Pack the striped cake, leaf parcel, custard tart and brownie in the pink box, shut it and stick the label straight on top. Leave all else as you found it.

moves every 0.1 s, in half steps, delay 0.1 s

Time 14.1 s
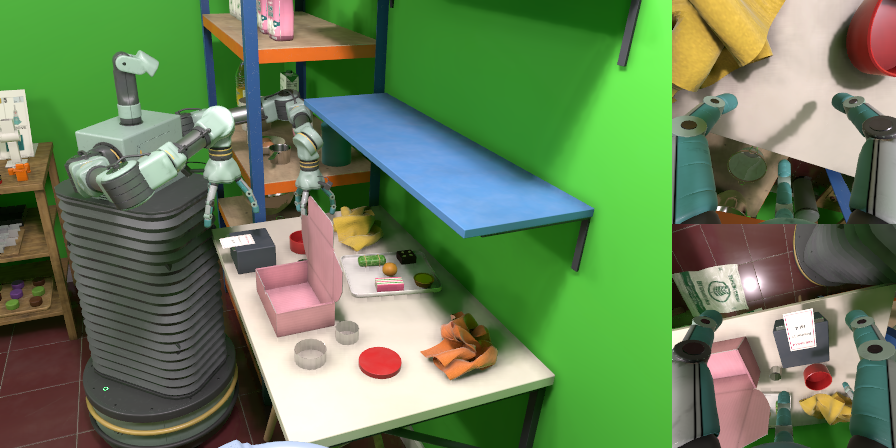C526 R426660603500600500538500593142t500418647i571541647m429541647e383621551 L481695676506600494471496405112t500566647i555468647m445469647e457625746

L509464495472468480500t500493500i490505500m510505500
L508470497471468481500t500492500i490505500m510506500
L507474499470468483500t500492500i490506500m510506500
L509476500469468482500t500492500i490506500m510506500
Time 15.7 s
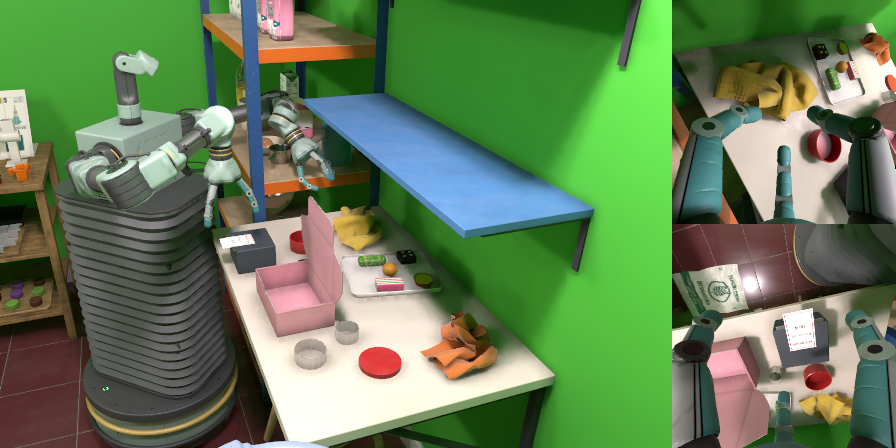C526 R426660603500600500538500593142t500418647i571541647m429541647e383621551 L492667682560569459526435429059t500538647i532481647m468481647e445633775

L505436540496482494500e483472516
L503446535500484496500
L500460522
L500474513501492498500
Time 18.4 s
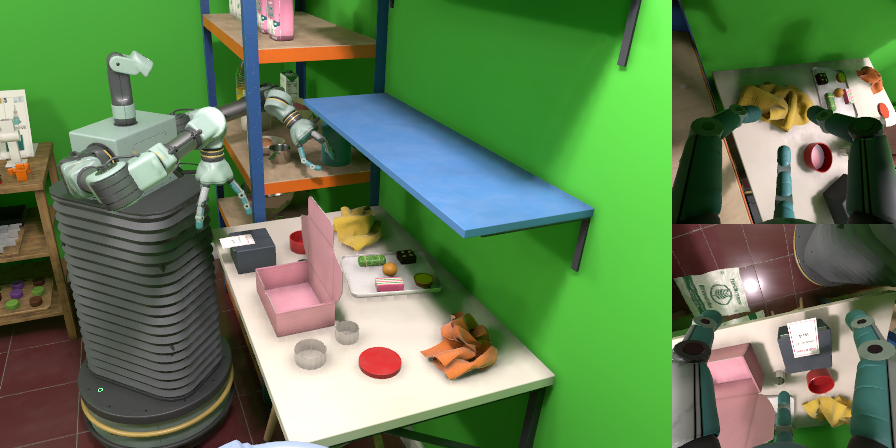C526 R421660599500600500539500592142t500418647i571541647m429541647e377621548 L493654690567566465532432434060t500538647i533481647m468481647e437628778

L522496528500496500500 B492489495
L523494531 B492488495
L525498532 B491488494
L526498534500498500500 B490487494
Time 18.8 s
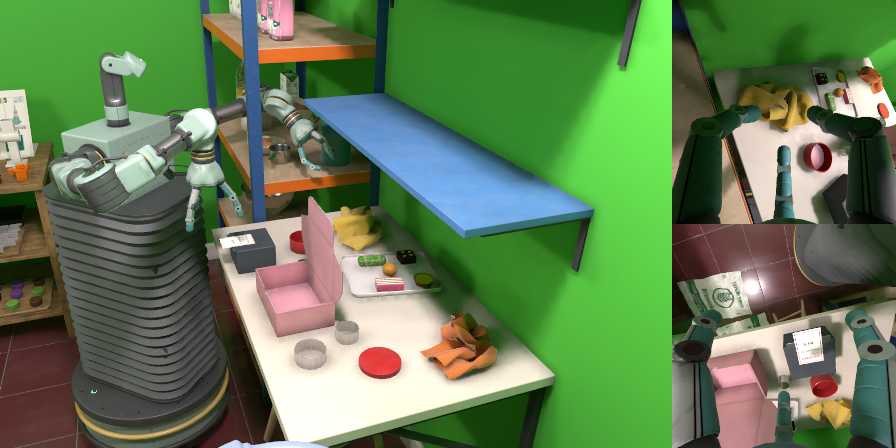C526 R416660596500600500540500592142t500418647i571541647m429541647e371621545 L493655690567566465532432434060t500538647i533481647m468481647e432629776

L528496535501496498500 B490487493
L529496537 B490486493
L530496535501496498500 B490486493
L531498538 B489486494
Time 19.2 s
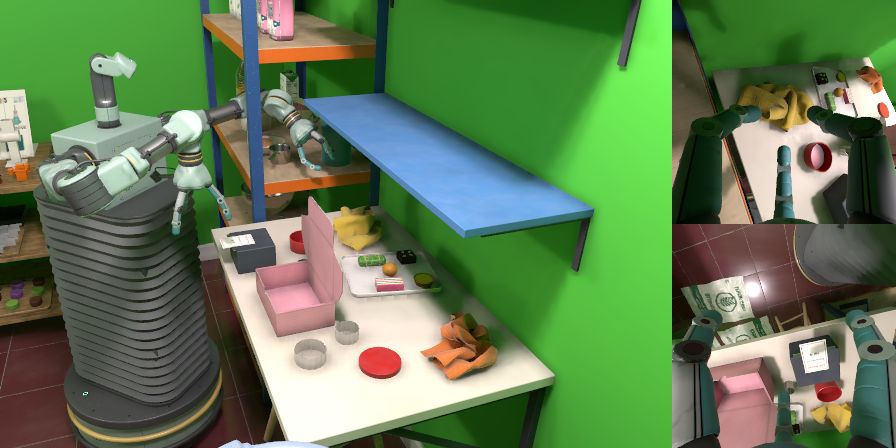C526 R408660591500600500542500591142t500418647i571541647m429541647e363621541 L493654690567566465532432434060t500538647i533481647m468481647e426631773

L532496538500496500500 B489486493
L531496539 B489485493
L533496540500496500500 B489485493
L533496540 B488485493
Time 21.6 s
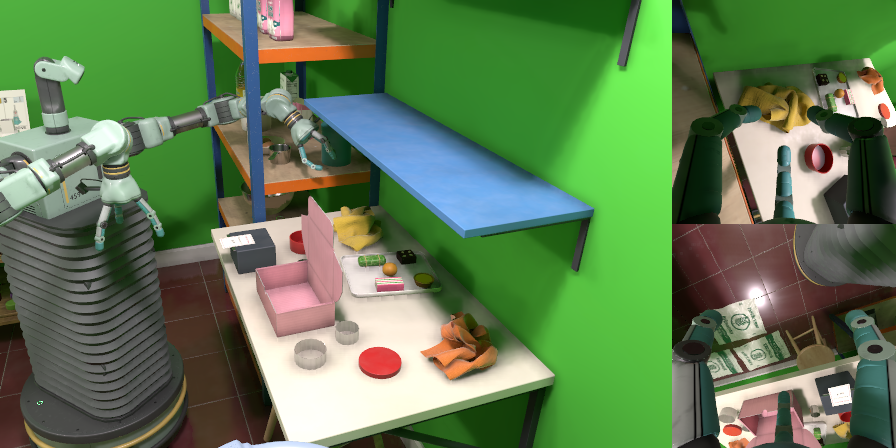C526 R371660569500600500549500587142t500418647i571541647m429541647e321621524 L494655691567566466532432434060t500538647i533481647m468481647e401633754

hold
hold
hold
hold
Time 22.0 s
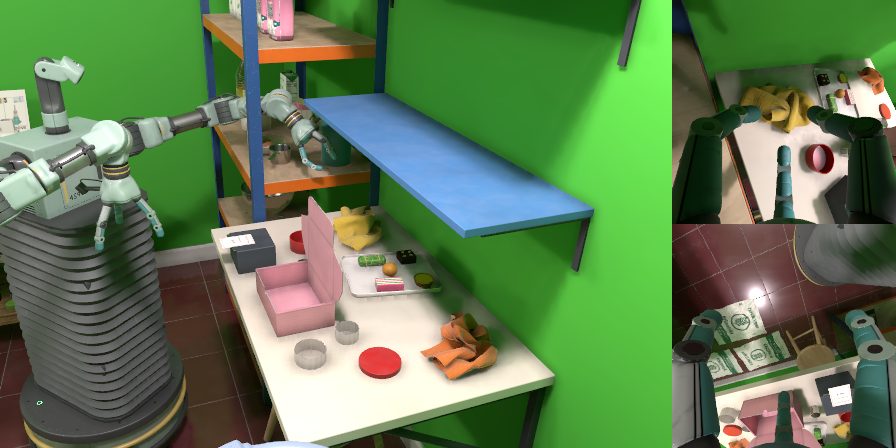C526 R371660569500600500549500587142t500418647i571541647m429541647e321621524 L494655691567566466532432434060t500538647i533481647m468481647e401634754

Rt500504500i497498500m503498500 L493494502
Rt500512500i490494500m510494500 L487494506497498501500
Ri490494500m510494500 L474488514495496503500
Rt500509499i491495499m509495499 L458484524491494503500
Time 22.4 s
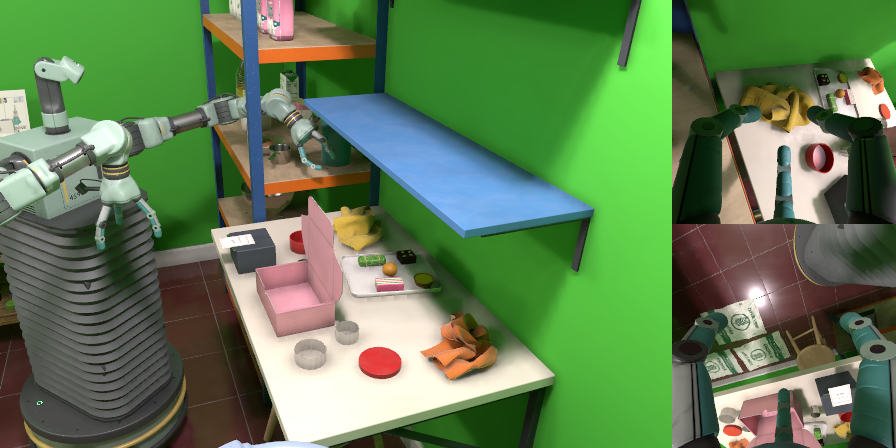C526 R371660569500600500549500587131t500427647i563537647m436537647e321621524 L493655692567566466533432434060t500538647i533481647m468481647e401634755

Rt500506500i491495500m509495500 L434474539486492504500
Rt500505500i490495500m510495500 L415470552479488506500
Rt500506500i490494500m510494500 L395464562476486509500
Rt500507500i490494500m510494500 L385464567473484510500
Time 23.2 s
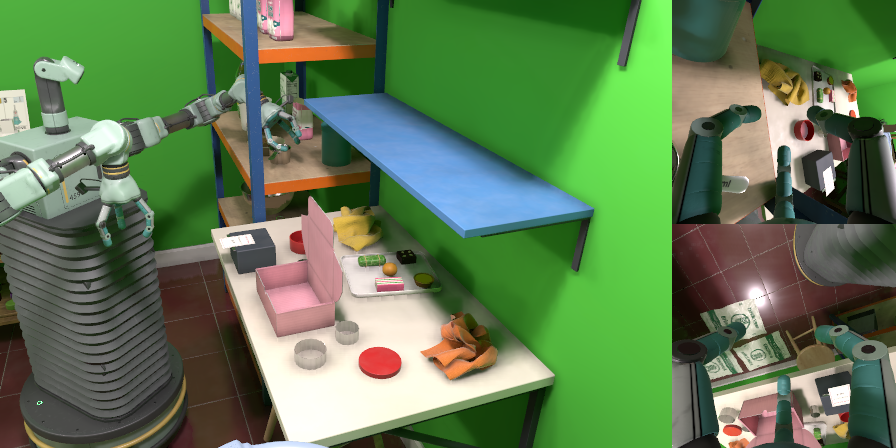C526 R371660569500600500549500587082t500445647i540523647m460523647e321621524 L462645710567563461548423459060t500538647i533481647m468481647e378640774

Rt500509500i496497500m505497500 L366470554475480517500e423540533
Rt500511500i496498500m504498500 L364472551475480517500e428542526
Ri499499500m501499500 L362474546477478520500e428538524
Rt500505499i490494498m510494498 L359474543477478520500e435536518
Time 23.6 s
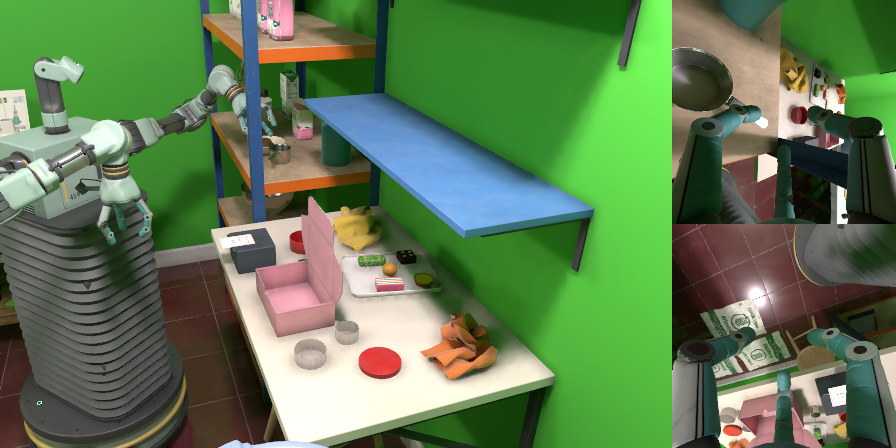C526 R371660569500600500549500587063t500457647i533519647m467519647e321621524 L440640720566563459559423477060t500538647i533481647m468481647e364647781

Rt500503500i499500500m501500500 L358476539478478520500
Rt500506499i494497498m505497498 L357478536478478520500
Rt500502500i503502500m496502500 L356480532480478521500
Rt500501500 L355482529480476521500e447512507
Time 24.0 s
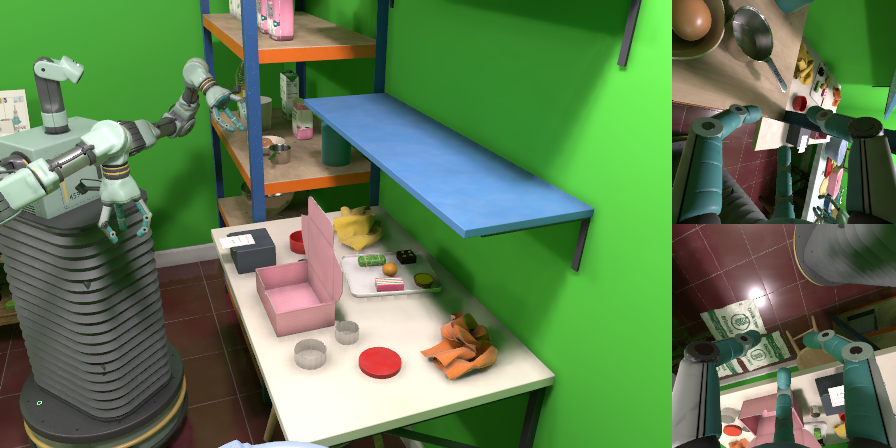C526 R371660569500600500549500587052t500463646i528516646m472516646e321621524 L416637727565565460569428496060t500538647i533481647m468481647e352653784

Ri504502501m496502501 L356482525482476521500e451504507
L357484523483476520500e449502506
L365484520483476520500e445494507
L376488517485478518500e441490505
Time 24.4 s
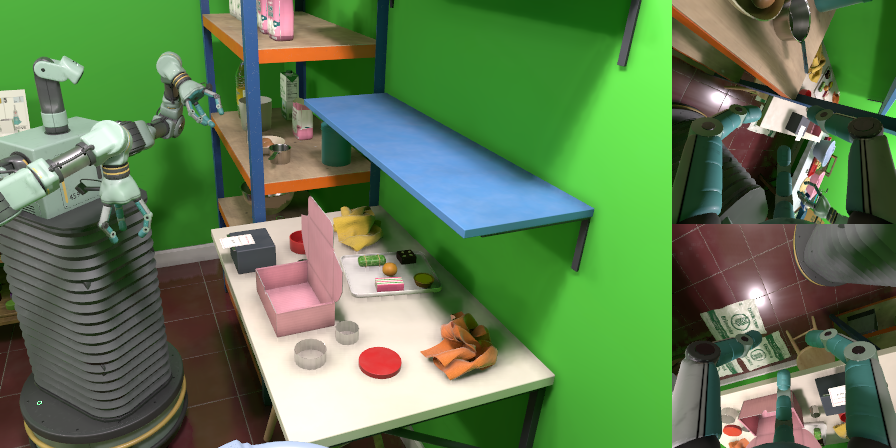C526 R371660569500600500549500587057t500463646i532518646m468518646e321621524 L392635732563568462576437514060t500538647i533481647m468481647e342655786

L398488514489482515500e439488505
L421490509492488512500e438486502
L449492506494492506500e449490500
L470494502496496505500e470494501
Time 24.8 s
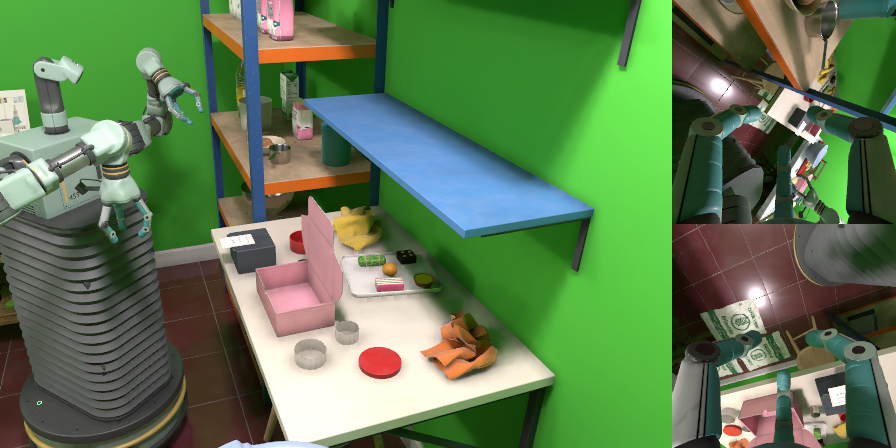C526 R371660569500600500549500587058t500463646i532518646m468518646e321621524 L375634735561571465579445526060t500538647i533481647m468481647e332654786

hold
hold
hold
hold
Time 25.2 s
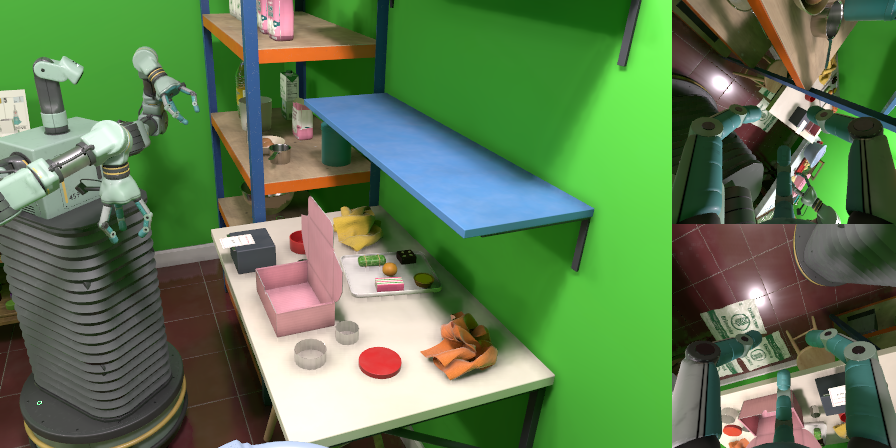C526 R371660569500600500549500587058t500463646i532518646m468518646e321621524 L373633735561571464580446528060t500538647i533481647m468481647e328653786

hold
R496496499
R494496498
hold
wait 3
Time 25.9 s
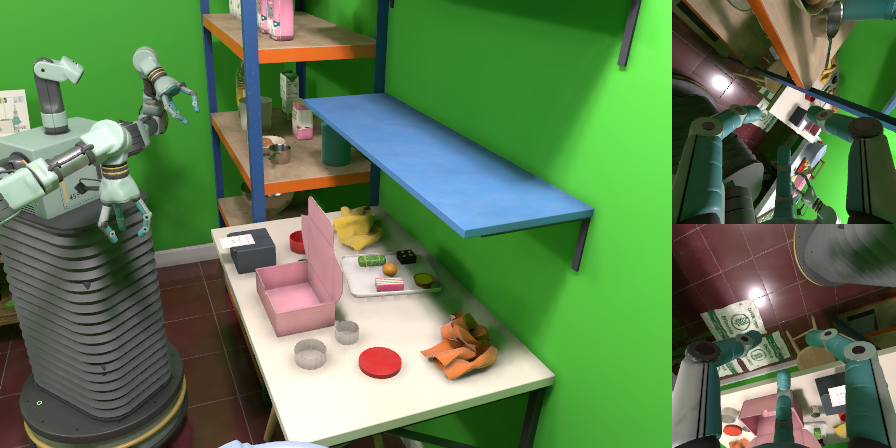C526 R371660569500600500549500587058t500463646i532518646m468518646e321621524 L373633735560571464580446528060t500538647i533481647m468481647e328653786

B503498500
B508495500
B516490500
B523486500
B530482500
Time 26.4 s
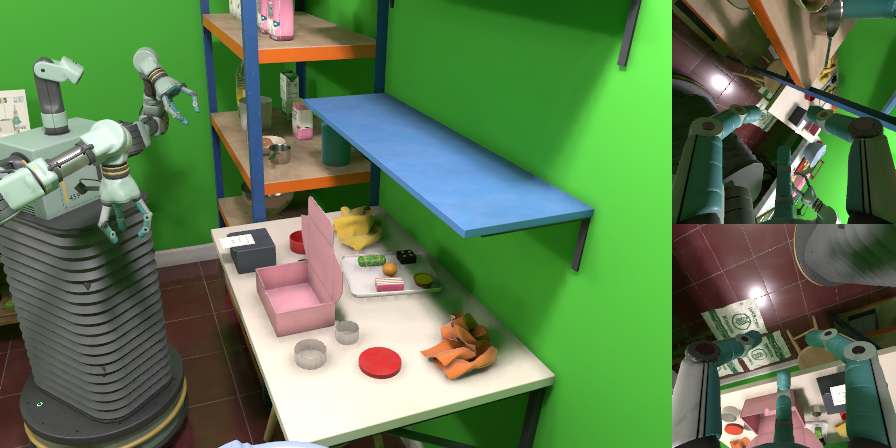C526 R372659567500600500549500587058t500463646i532518647m468518646e323621521 L374634733561571464580446528060t500538647i533481647m468481647e330653784

B536478500
B543475500
R498498499 B548471500
B553469500
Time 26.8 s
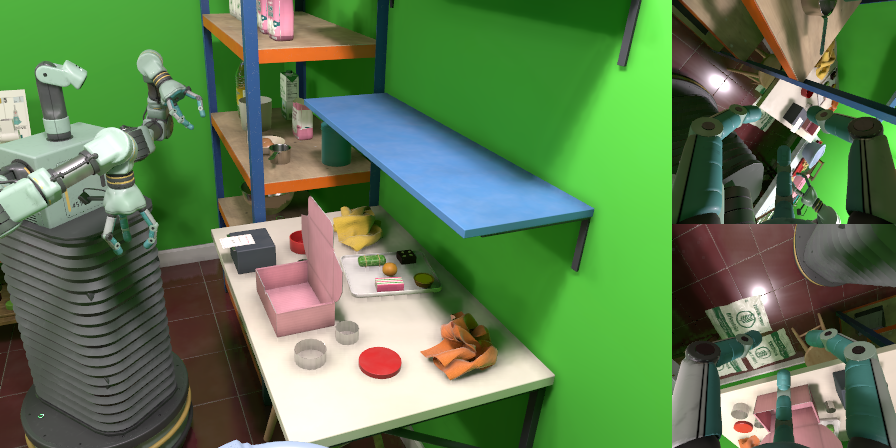C526 R379660554500600500549500587058t500463646i532518647m468518646e330621507 L381633720560571464580446528060t500538647i533481647m468481647e338653770

B556466499
B560464499
B563462500
B565461500
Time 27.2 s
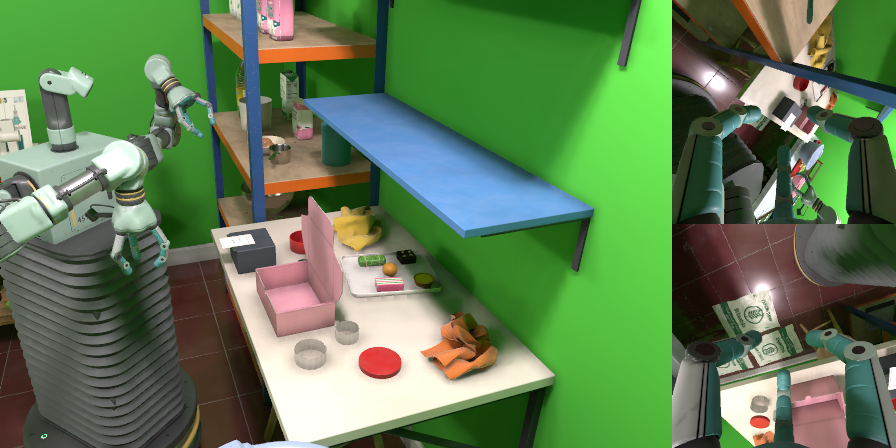C526 R393660530500600500550500587058t500463646i532518647m468518646e343621484 L395633695560571464580446528060t500538647i533481647m468481647e350653747

B566460500
B567459499
B567460500
B565460500
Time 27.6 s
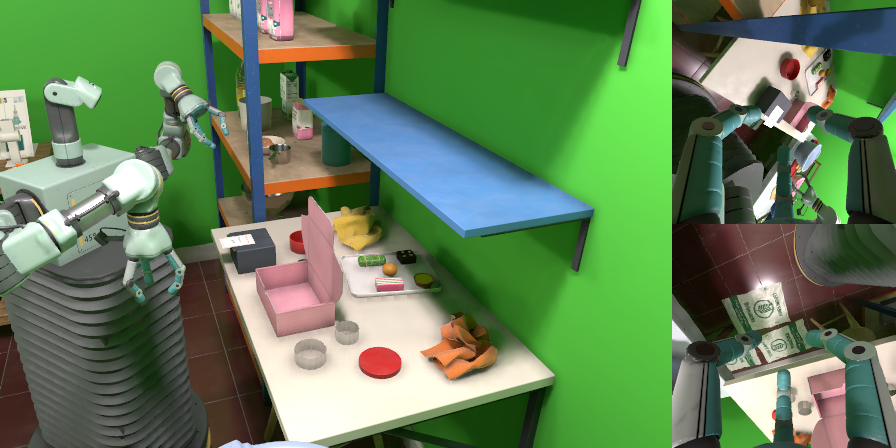C526 R408660503500600500550500587058t500463646i532518647m468518646e358621457 L410633669560571464580446528060t500538647i533481647m468481647e365653720

B563462500
B561463500
B558466499
B553468500
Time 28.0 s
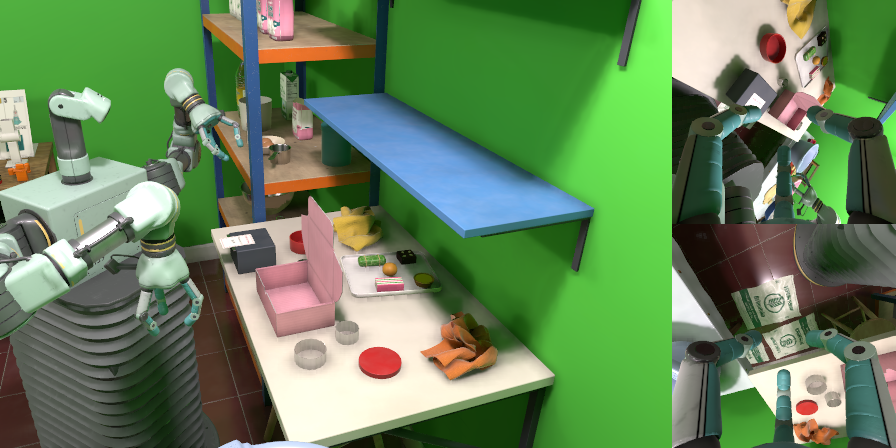C526 R422660476500600500550500587058t500463646i532518647m468518646e373621431 L425633642560571464580446528060t500538647i533481647m468481647e379653694

B548471500
B543474500
B538477499
B531481500
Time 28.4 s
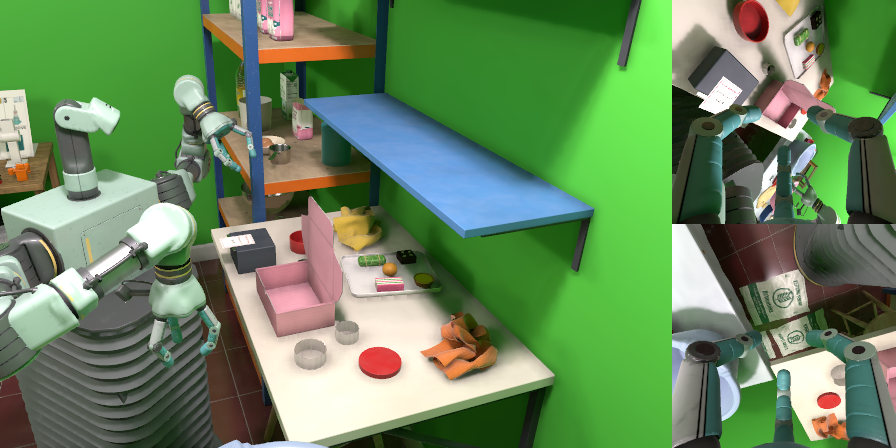C526 R434660456500600500550500587058t500463646i532518647m468518646e384621411 L436633622560571464580446527060t500538647i533481647m468481647e391653674

B524485500
B517490500
B510494500
hold
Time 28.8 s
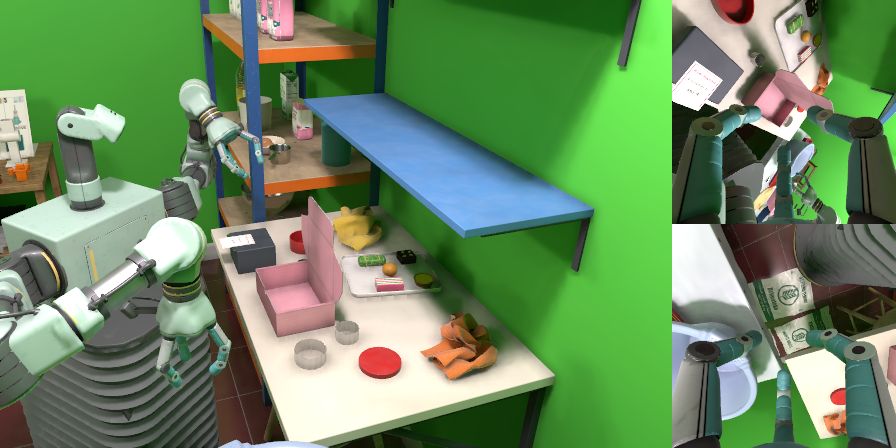C526 R439660445500600500550500587058t500463646i532518647m468518646e390621400 L442633611560571464580446527060t500538647i533481647m468481647e397653663

hold
hold
hold
hold
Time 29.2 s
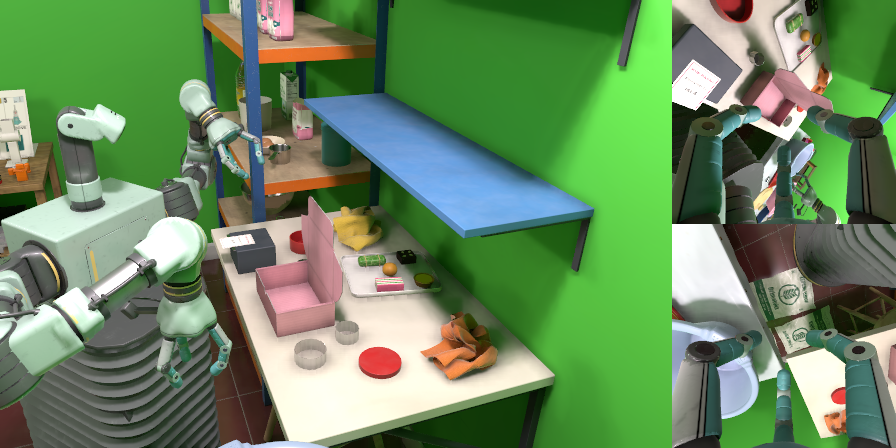C526 R440659445500600500550500587058t500463646i532518647m468518646e390621399 L442633611560571464580446528060t500538647i533481647m468481647e397653662

hold
hold
hold
L500500500500498500500t500502500i502499500m498498500
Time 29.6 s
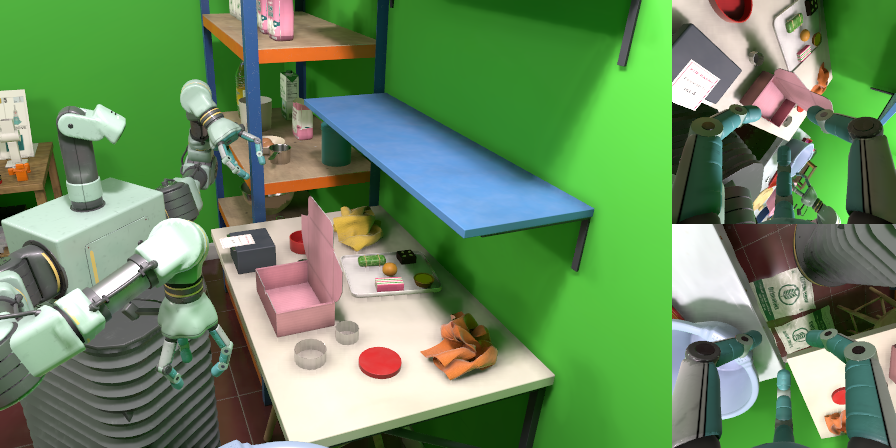C526 R440660444500600500550500587058t500463646i532518647m468518646e390621399 L443633610560571464580446527060t500538647i533481647m468481647e398653662

L508504501497494501500t500504500i503498500m496498500
L525514502496486507500
L541526503492478510500m498499500
L565542507489466515500
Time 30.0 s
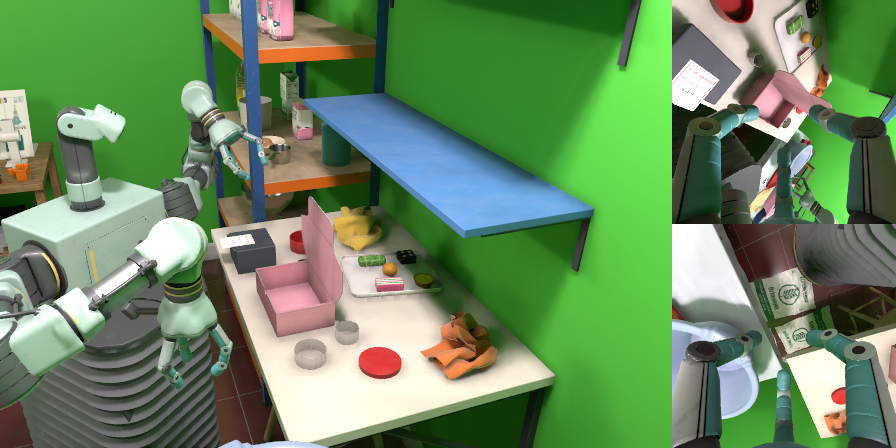C526 R440660445500600500550500587058t500463646i532518647m468518646e390621399 L444634611561572465579448531066t500541647i535480647m465480647e398654662

L585556510484454518500
L604568512478442522500
L616576512476434521500e548516495
L625580512476430521500e556514496
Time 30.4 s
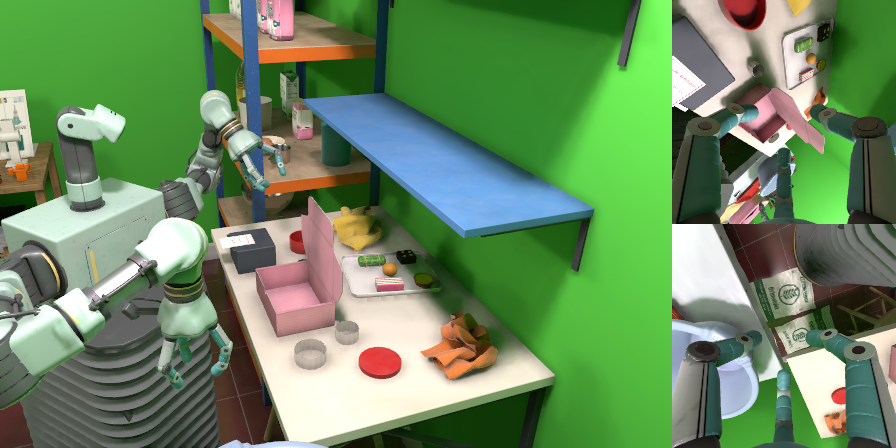C526 R440660445500600500550500587058t500463646i532518647m468518646e390621399 L458644612560575473574460553067t500542647i536479647m464479647e402657662

L627582511477426520500e565508494
L627584511475424517500
L628584509474424515500
L630584510473422512500
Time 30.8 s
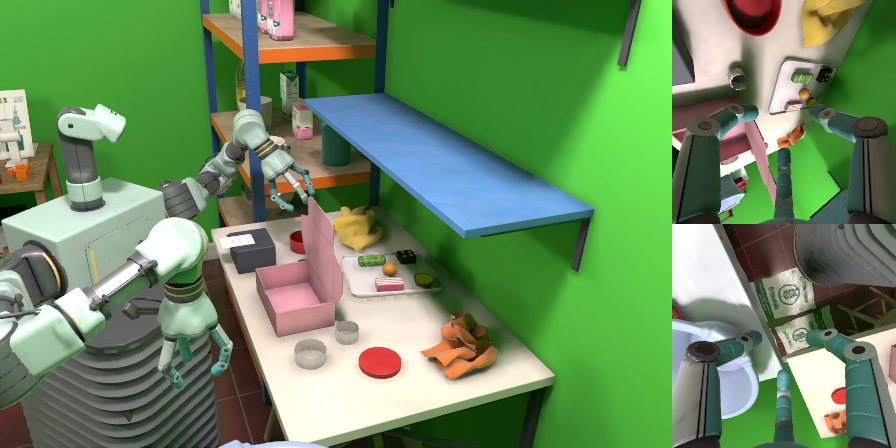C526 R440660445500600500550500587058t500463646i532518647m468518646e390621399 L480658614558580487549478584067t500542647i536479647m464479647e412658661

L630582510473420510500
L630580508473418512500e596482479
L630576508472418514500
L628570507470418515500
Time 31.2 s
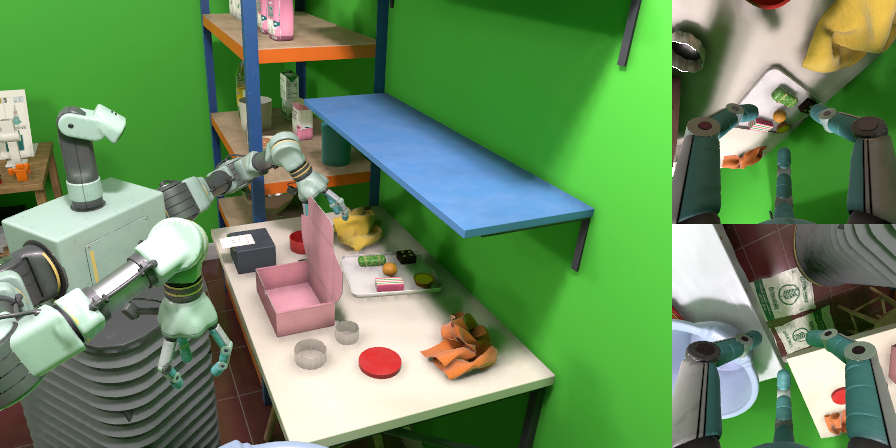C526 R440660445500600500550500587058t500463646i532518647m468518646e390621399 L502673616555584500507495600067t500542647i536479647m464479647e425657659

L625562506469416517500
L619550504470416521500
L613538502468418525500
L607526502469418530500
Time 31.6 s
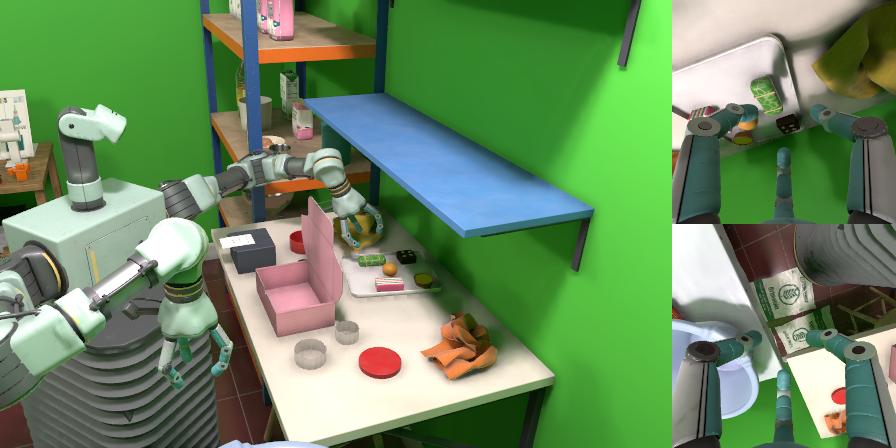C526 R440660445500600500550500587058t500463646i532518646m468518646e390621399 L523685617543590508460511591067t500542647i536479647m464479647e443649652

L599518501471420530500
L589510500475428532500
L577506498477434530500
L564506498482444528500
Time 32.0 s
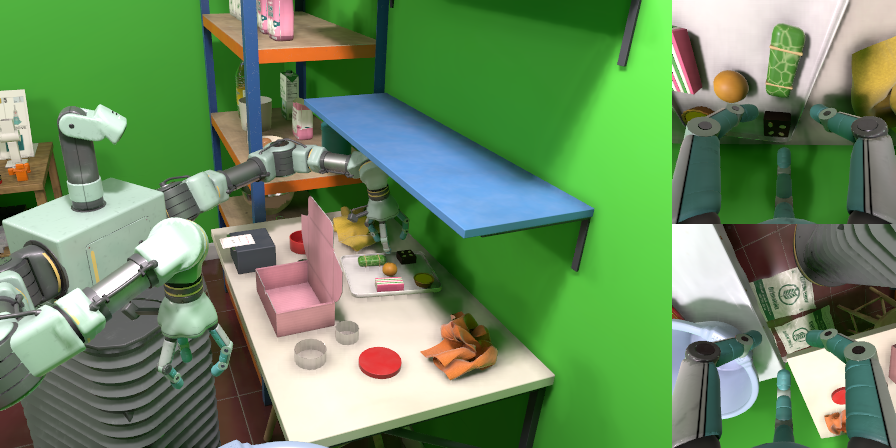C526 R440660445500600500550500587058t500463646i532518647m468518646e390621399 L541690618521598507421512560067t500542647i536479647m464479647e462635639

L553508499485450525500
L539516498490464518500
L526522498494474513500
L513524500498486506500
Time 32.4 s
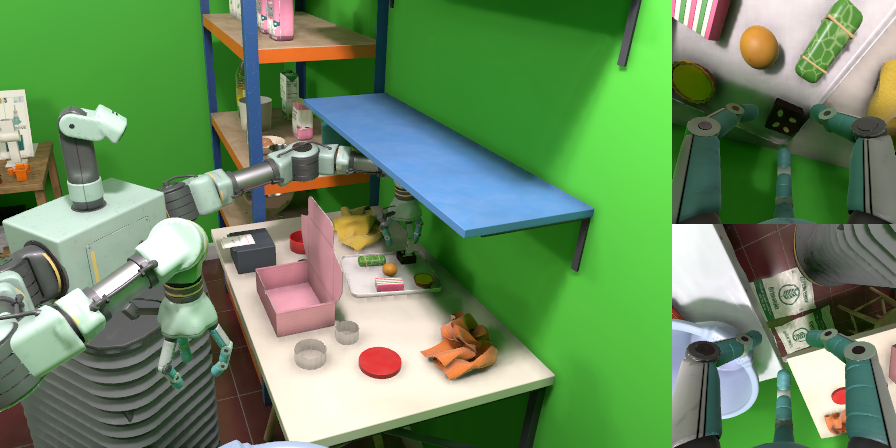C526 R440660444500600500550500587058t500463646i532518647m468518646e390621399 L551692617503600501406503533067t500542647i536479647m464479647e478632620

L504520499499492502500
L500512500
hold
L496498501500500500500
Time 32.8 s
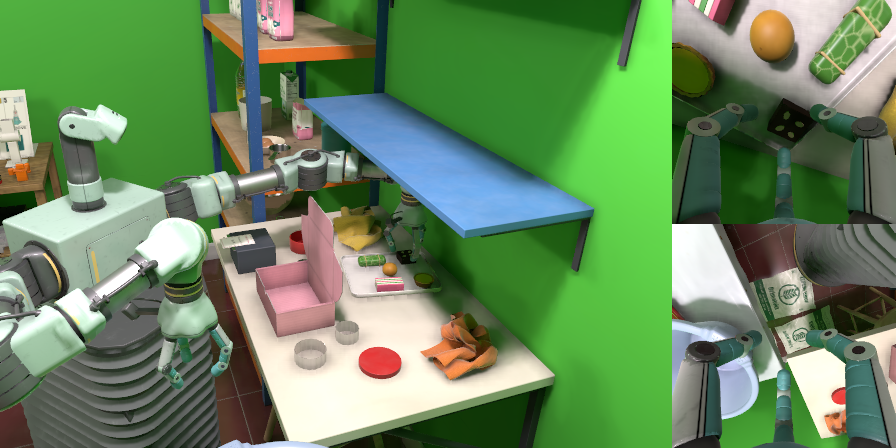C526 R440660444500600500550500587058t500463646i532518647m468518646e390621399 L553696617500600500404500526067t500542647i536479647m464479647e482634614

hold
hold
L496504501500502500500
L496512501500506500500
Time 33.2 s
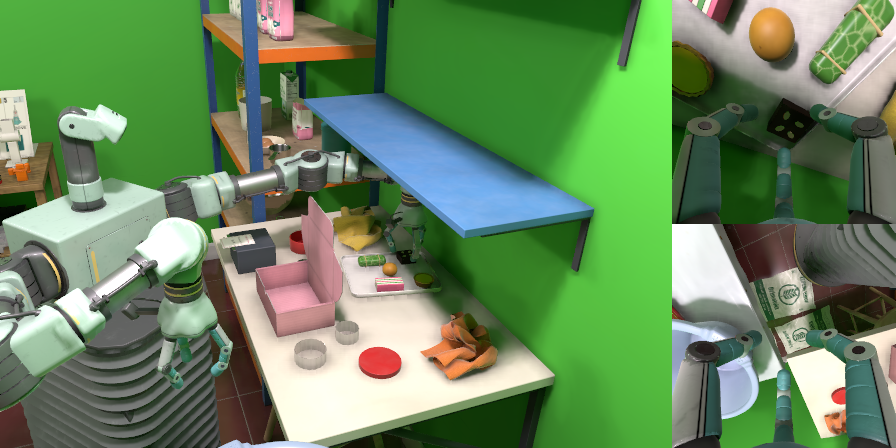C526 R440660444500600500550500587058t500463646i532518647m468518646e390621399 L553697617500600500403500526067t500542647i536479647m464479647e482635614

L496522501
L496524501500506500500t500496500i496502500m504502500
L496520501t500488500i490506500m510506500
L496510501t500488500i490506500m511506500
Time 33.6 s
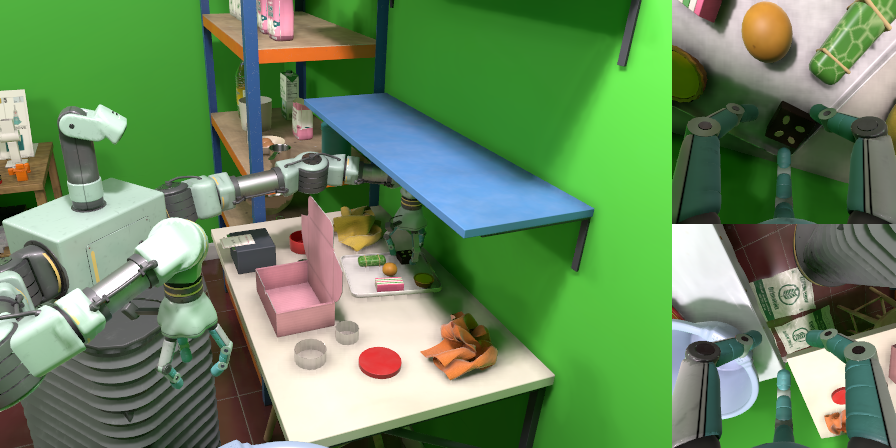C526 R440660445500600500550500587058t500463646i532518647m468518646e390621399 L553700617500600500404500529065t500541647i535480647m465480647e482636614

Lt500488500i489506500m511506500
L496498499t500499499i499501499m502502499
Lt500497498i498501498m505505497
Lm504506497
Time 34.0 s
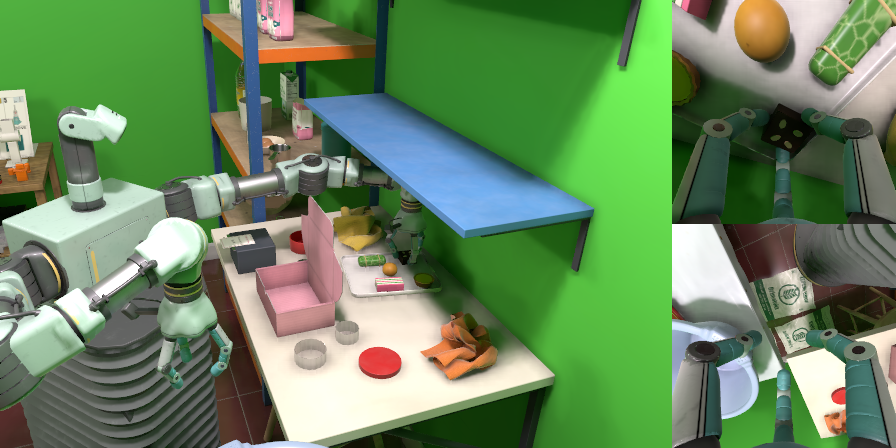C526 R440660445500600500550500587058t500463646i532518647m468518646e390621399 L553702618500600500405500530046t500532647i524486647m472482648e482637613

Lt500493499i496502499m506507498
hold
hold
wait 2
L496492499
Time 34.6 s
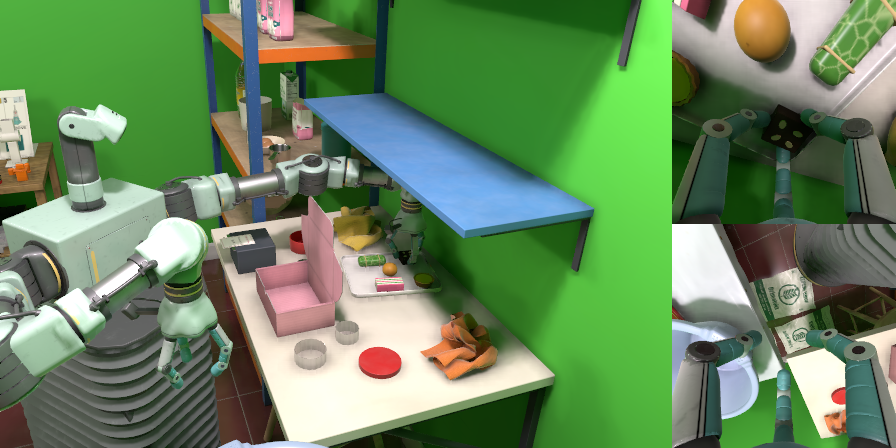C526 R440660445500600500550500587058t500463646i532518647m468518646e390621399 L553702617500600500405500530042t500530647i522487645m474484646e482637613

L496486499
L494474498501502498500
L492460499
L485448501498504493500
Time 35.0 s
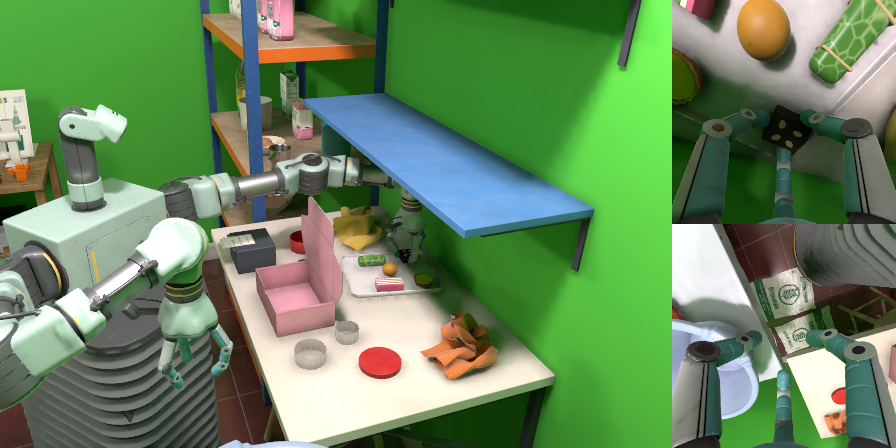C526 R440660445500600500550500587058t500463646i532518647m468518646e390621399 L553700617500600500405500530041t500530647i522487645m474484646e482637613

L477444505496506488500e465466554
L461450508492512480500e435476592
L451458509490516473500i498502499
L433468511490522467500
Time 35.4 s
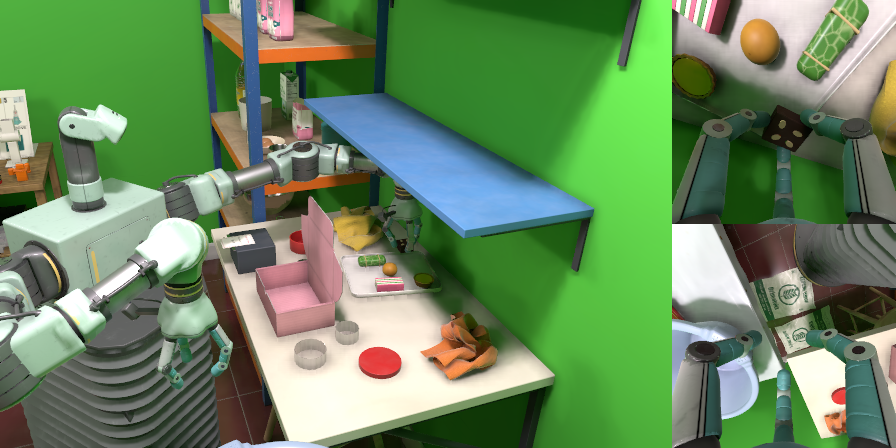C526 R440660444500600500550500587058t500463646i532518647m468518646e390621399 L549692618508600497407508535041t500530647i522487645m474485646e476631623

L420472511490528461500
L405476513491532459500
L384478512494538460500
L363478511501542465500
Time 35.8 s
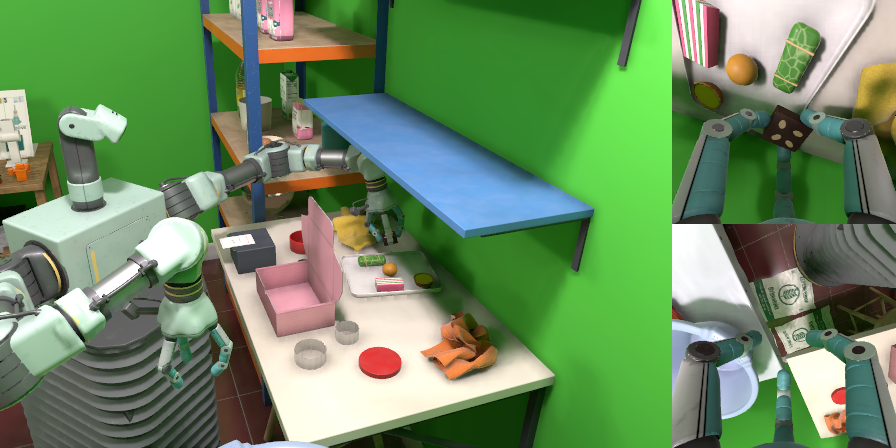C526 R440660445500600500550500587058t500463646i532518647m468518646e390621399 L537687621529595488418531548041t500530647i522487645m474485646e456639645

L349478511510544476500
L343476511516544491500
L343476509521542507500
L344474507525542519500e427496522
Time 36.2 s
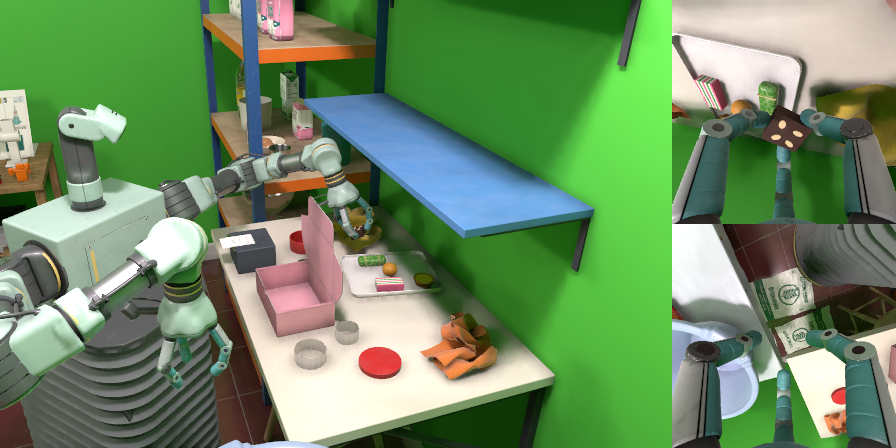C526 R440660445500600500550500587058t500463646i532518647m468518646e390621399 L512684623538591485437538568041t500530647i522487645m474485646e432655657

L345470503527542528500e444476517
L349468502527542534500
L358468501523540537500
L372470499519536538500i498502499m503504499
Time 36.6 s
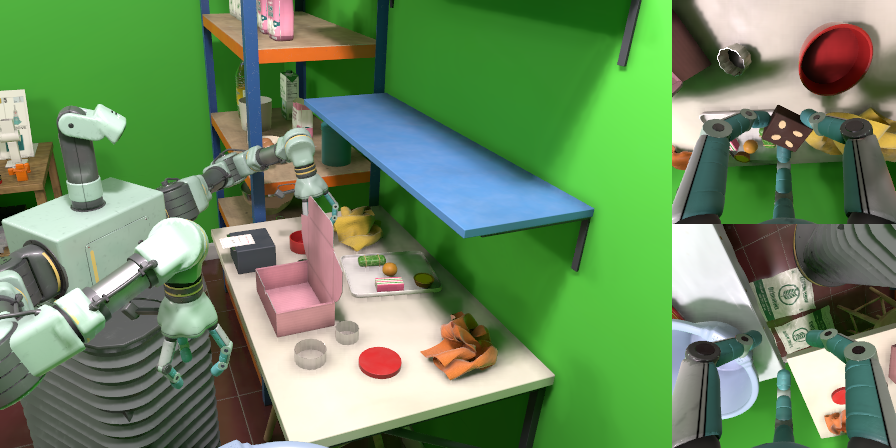C526 R440660445500600500550500587058t500463646i532518647m468518646e390621399 L486679625522597492451518585041t500530647i522487645m474485646e419653660

L395474499514530534500
Re500500500 L420478499510522527500e477444505
L448486497506514519500
R498498499 L469490498504508512500
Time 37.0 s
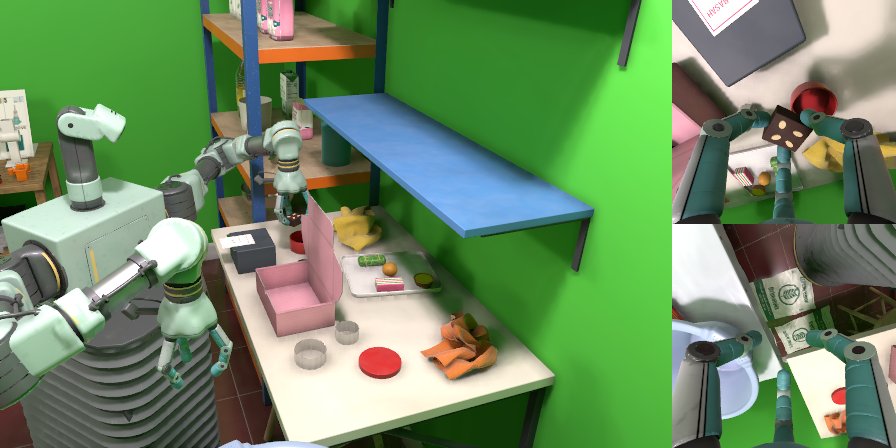C526 R440660445500600500550500587058t500463646i532518647m468518646e390621399 L468676625504600499464502593041t500530647i522487645m474485646e412644662

L484494497
L492496499
hold
hold
hold
